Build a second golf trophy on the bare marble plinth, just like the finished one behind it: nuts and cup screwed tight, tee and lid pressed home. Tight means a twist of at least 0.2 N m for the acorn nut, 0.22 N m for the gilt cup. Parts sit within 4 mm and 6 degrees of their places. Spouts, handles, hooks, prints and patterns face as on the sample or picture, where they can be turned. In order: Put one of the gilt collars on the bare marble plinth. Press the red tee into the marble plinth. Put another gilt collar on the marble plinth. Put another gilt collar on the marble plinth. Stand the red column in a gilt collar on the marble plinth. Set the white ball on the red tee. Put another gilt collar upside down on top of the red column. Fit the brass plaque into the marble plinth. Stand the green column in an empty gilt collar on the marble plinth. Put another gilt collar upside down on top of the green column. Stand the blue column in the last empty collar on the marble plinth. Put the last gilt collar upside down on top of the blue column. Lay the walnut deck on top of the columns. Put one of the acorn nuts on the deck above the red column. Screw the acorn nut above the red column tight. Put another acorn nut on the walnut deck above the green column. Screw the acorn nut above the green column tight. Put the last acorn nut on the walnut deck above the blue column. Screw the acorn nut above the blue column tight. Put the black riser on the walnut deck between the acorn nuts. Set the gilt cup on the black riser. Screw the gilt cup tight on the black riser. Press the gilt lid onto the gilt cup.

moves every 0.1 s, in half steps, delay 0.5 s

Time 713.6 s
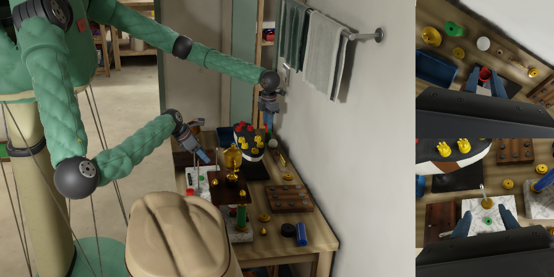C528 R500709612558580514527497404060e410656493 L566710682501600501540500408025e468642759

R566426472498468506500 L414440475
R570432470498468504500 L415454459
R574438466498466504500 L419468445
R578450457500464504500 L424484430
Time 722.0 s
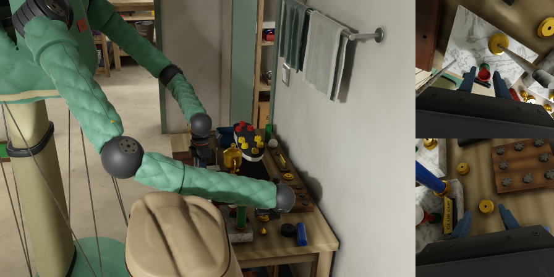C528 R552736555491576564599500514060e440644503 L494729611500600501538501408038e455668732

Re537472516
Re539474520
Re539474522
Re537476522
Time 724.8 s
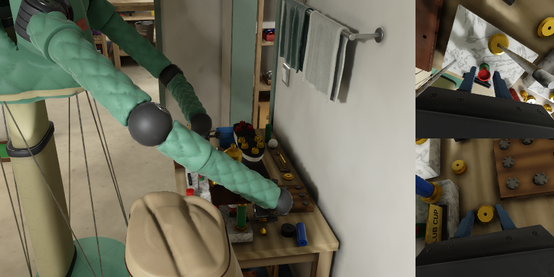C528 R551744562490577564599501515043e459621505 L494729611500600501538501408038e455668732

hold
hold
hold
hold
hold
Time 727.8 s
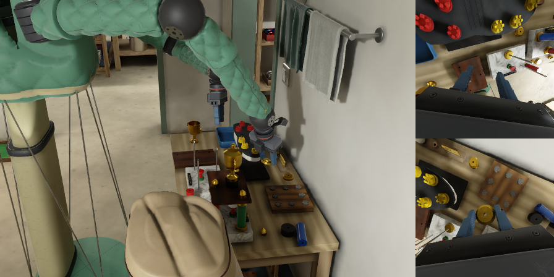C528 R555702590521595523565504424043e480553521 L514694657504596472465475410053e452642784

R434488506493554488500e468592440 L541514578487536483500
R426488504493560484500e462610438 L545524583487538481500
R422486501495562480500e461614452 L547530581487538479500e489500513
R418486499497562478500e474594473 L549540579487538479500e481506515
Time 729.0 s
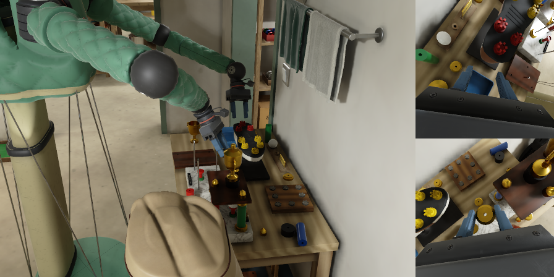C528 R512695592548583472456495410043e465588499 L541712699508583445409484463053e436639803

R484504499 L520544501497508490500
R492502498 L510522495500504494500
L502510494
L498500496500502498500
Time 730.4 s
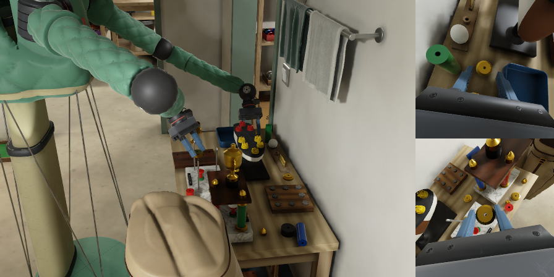C528 R492696592551577462440501420043e464597500 L555736707509576436401500486053e439652790

R498500500
R500504500
R500508500500500498500
R500508500
R498508500
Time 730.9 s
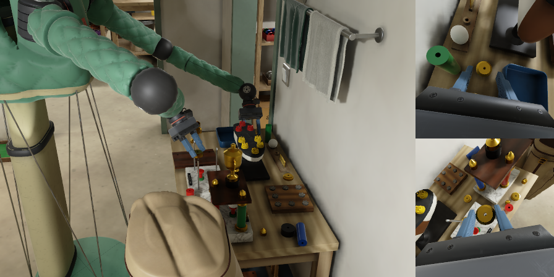C528 R492696592551577462440501420043e464597500 L555736707509576436401500486053e439652790

R498510500
R498510498
R498508498
R498508500
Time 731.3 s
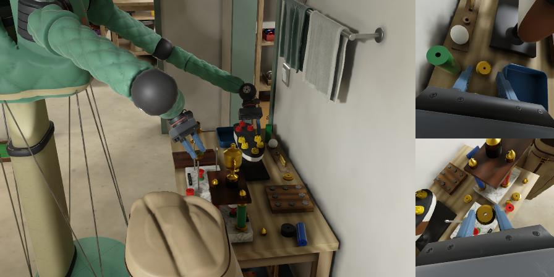C528 R493697592552577462440501420043e464598500 L555736707509576436401500486053e439652790

R498496500
hold
hold
hold
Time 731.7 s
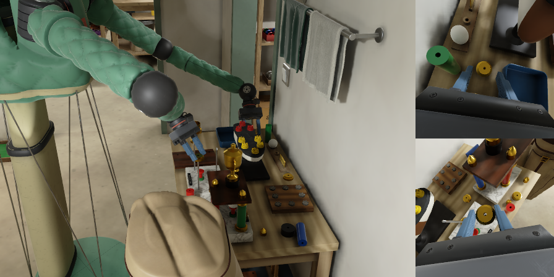C528 R493700591552577462440501420043e464599501 L555736707509576436401500486053e439652790

hold
hold
R498498498
R500500496
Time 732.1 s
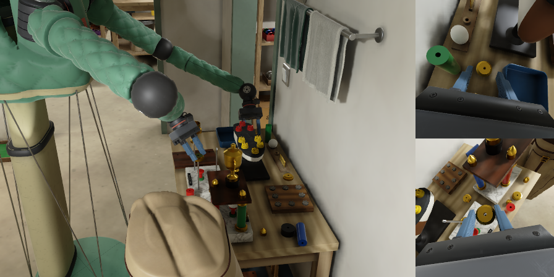C528 R493699592552577462440501420043e464600501 L555736707509576436401500486053e439652790

R500500498
R502500500
R500500502
R496500502
R494498500
R494498498
R498498496
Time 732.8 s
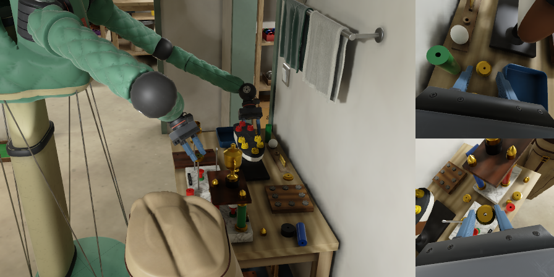C528 R493700591552577462440501420043e464600501 L555736707509576436401500486053e439652789

R500498496
hold
R500500498
R498500500
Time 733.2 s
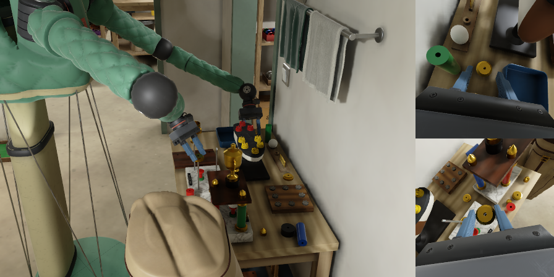C528 R493700592552577462440501420043e464600501 L555736707509576436401500486053e439652789

R498500500
hold
hold
R498506500
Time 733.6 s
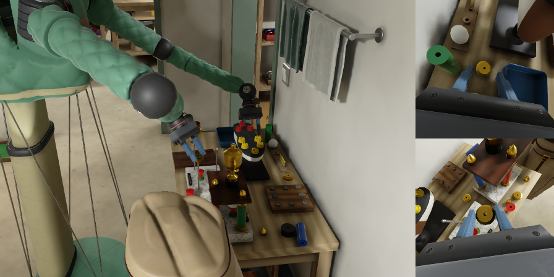C528 R493700592552577462440501420043e463600500 L555736707509576436401500486053e439652790

R496514500
R496510500
hold
R496506500500500500500
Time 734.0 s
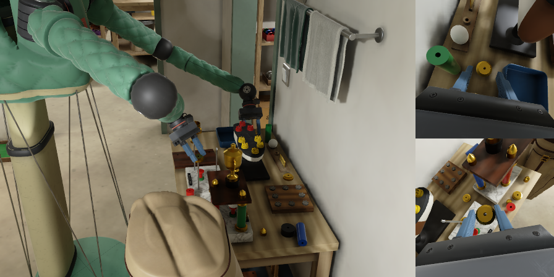C528 R493700592552577462440501420043e464600501 L555736707509576436401500486053e439652789

hold
hold
R498502498e506494506
R498500496
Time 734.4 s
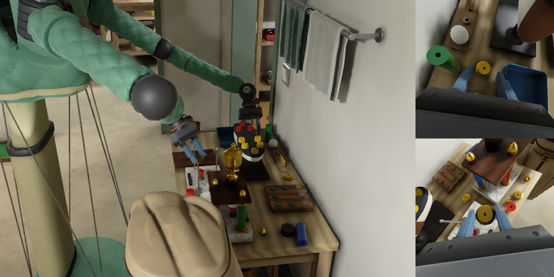C528 R493702592552576462440501420043e464602501 L555736707509576436401500486053e439652789

R500500498
R500500502
R496500502
R494500502
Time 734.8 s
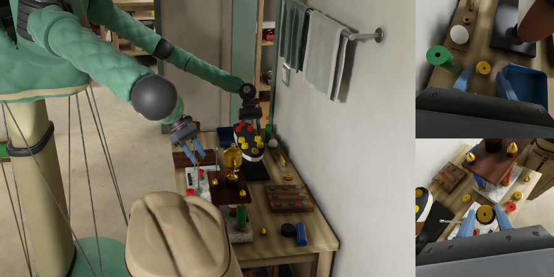C528 R493702592553576461440501420043e464601502 L555736707509576436401500486053e439652789

R492498498
R494498496
hold
R498500498
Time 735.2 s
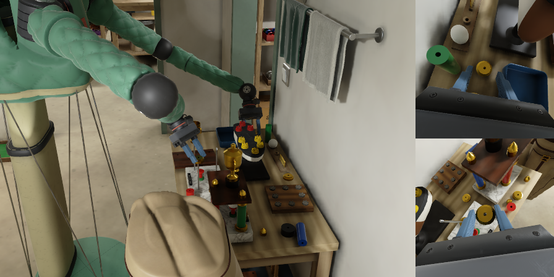C528 R493702592552576462440501420043e464601502 L555736707509576436401500486053e439652789

hold
R498500500
hold
hold
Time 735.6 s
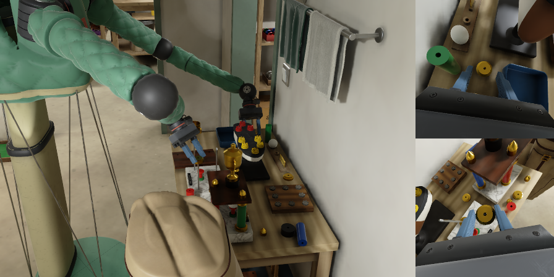C528 R493702592553576462440502420043e464601501 L555736707509576436401500486053e439652790

R496514498 L499508490
R496534498 L499520482
R496558498e509530521 L501528476
R496572498e512536527 L503524476
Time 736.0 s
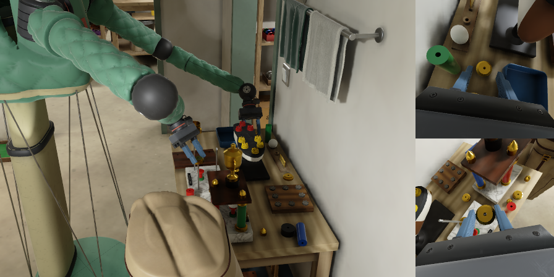C528 R493703592552576462440501420043e464602502 L555736707509576436401500486053e439652790

R496582498e495558518 L501520480
R496582498e481570509 L499514486
R496572498 L497506490
R496554498 L498500496
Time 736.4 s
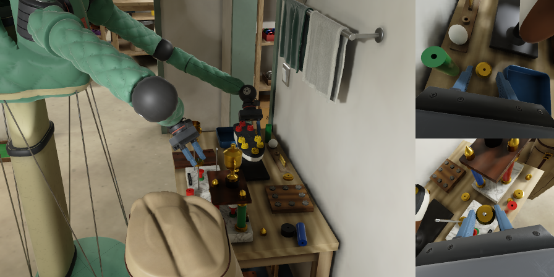C528 R493706592553576462440502420043e464604502 L555738705509576436401500486053e440653787

R496538498
R496526498 L498498500
R496514498
R496508498
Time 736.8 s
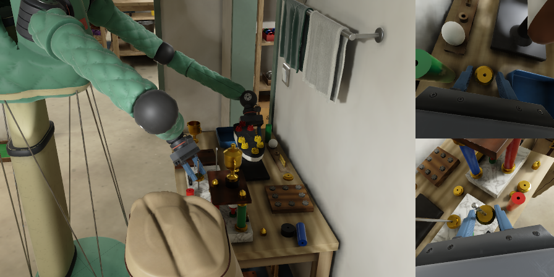C528 R493726592552576462440501420043e462618506 L556744701509576436401500486053e441656783

hold
hold
R496498498500500502512 L498496500500498500460
L498498500500498500460
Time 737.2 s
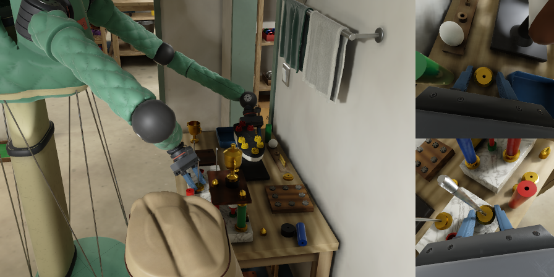C528 R493733592553576462440501420043e461622508 L556744701509576436401500486053e441656783

L498498500500500500460
L498496498500500500460
L500496498500500500490
L500496500500500500490
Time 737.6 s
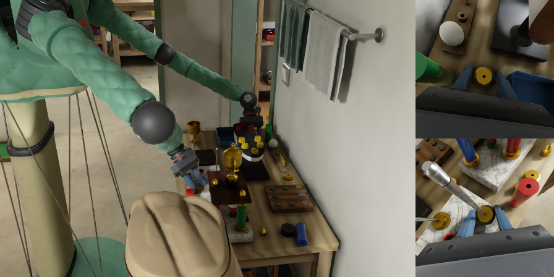C528 R493734592552576462440501420043e461622508 L556744701509576436401500485053e441656783

L498496500500500500490
hold
hold
hold
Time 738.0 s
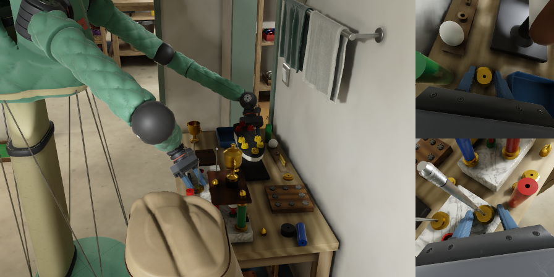C528 R493734591552577462440501420055e461622508 L556744700509576436401500485042e441656782

R498498500
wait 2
R488482507e508494508 L498476500
R475466514502500502491e508488502 L496456500
R460456508509500510500e495476480 L482446499
R450450497515500521500e479462457 L462446494
R451448481522500533500e462442430 L437444488
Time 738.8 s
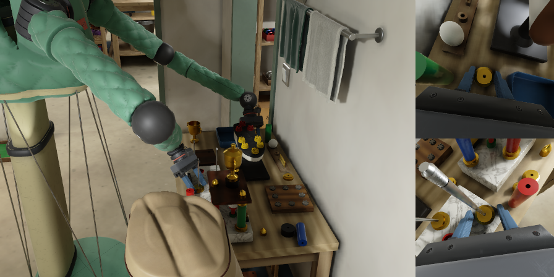C528 R493734591552577462440501420055e461622508 L556744700509576436401500485042e441656782

R456448471526498541500e449430419 L416442477
R474454459529498542500e441426417 L410442469
R491462450528500540500e439430425 L412444461500502500500
R509474443528500538500e444436439 L417446453
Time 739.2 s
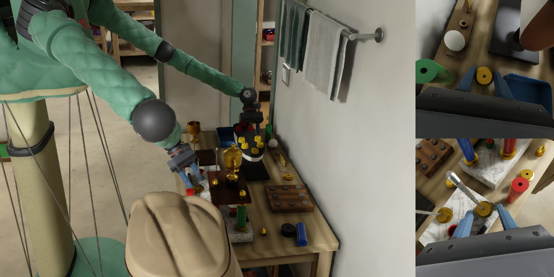C528 R487727593548581465440501420046e459617503 L554736700509576436401500485042e439652790

R523486441526500535500 L423446444
R523494451520500525500 L426446436
R514502469509500514500 L432448430
R509504481 L436446426
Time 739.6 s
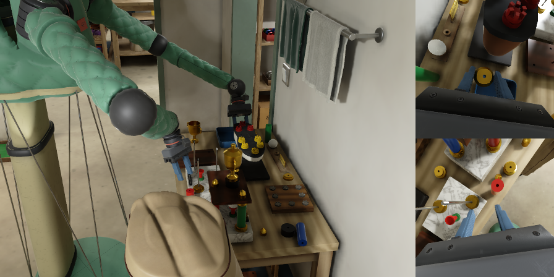C528 R479717586522596483441500420046e446602485 L536724695510577436401500485042e430647802

R504504492 L439450423e519504483
L445454417e527508474
L447454413498502500500
L449460411
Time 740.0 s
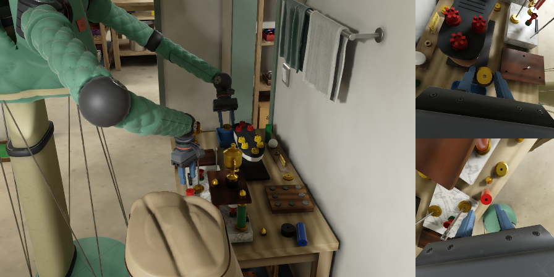C528 R483715575501600500441501419046e437594477 L520713683509577437401500485042e426645806

L451462409
L452466405
L452472403500502500500
L453480409
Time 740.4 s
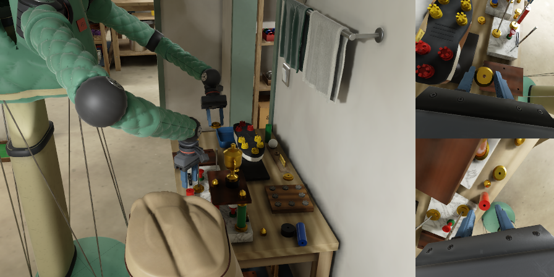C528 R484716573500600500441500419046e437594477 L507702665509577436401500486042e430647802

L453486415
L464496438
L476502461
L485504481
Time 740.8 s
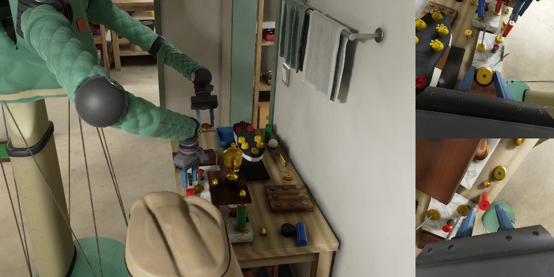C528 R484716573500600500441500420046e437594477 L497695644509576436401500486042e436653791

L492504492
L496502500
hold
hold
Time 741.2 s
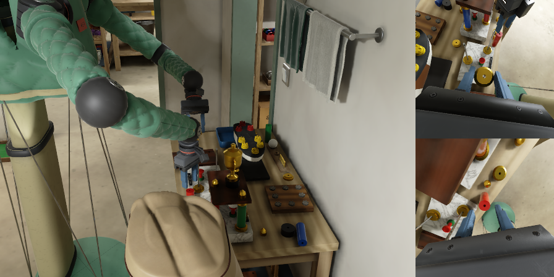C528 R484716573500600500441500419046e437594477 L488694628508577436401500487042e439659781

hold
hold
hold
L496498504
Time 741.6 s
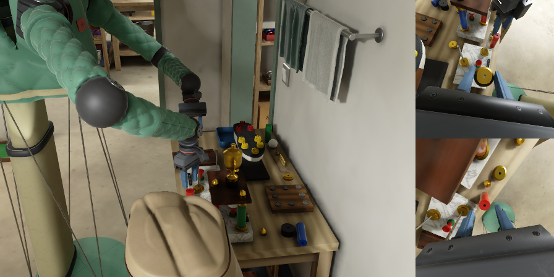C528 R484716573500600500441500419046e437594477 L487695626508576436401500487042e439660780

R496496504
hold
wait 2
L498500502
L498504502
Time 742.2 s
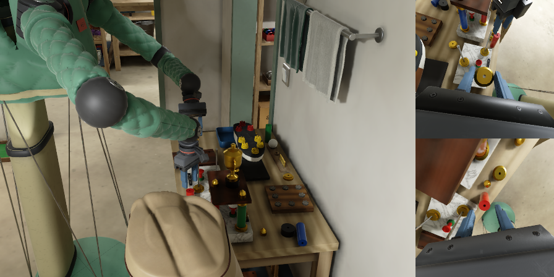C528 R484716573500600500441500420046e437594477 L487695627508576436401500487042e439660780

L498508502
L498508504
L496508504
L496508502
L498510502
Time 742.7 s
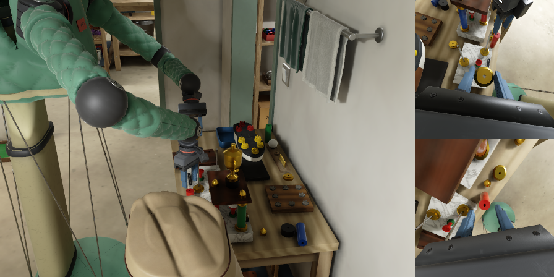C528 R484716573500600500441500419046e437594477 L487696627508576436401500487042e439660780

L498510502
L498508502
L498496502
hold
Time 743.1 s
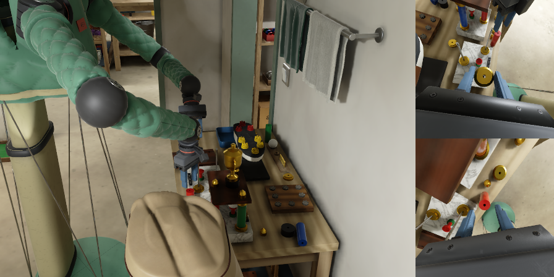C528 R484716573500600500441500420046e437594477 L487698627508576436401500487042e438661780

hold
hold
hold
hold
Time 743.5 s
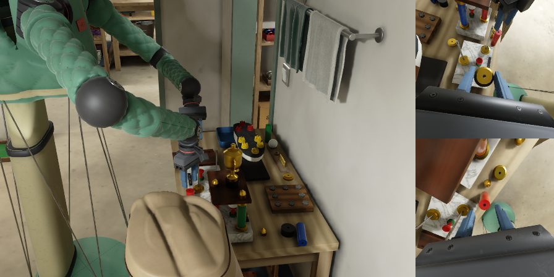C528 R484716573500600500441500420046e437594477 L487699627508576436401500487042e437661780

L496498500
L496498498
L498498500
L500498504
L500498506
